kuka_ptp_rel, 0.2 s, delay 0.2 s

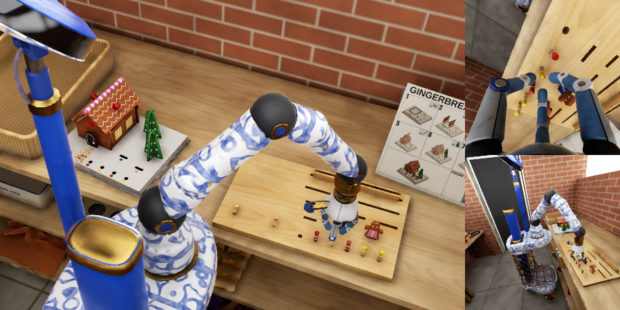R joints 54 39 4 103 -3 38 -51, 356 -360 888, 0 1 -100, 100 4 0, 26, tips 0 -21 146, 18 10 147, -18 11 147. Torso joints 576. Base. Camera -697 -444 2216, 65 24 -72, 38 -92 3

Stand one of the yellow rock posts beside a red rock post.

PTP_REL {A1 -0.01, A2 0.36, A3 -0.05, A4 0.09, A5 -0.02, A6 -0.46, A7 0.06}
GRIP(25.3)
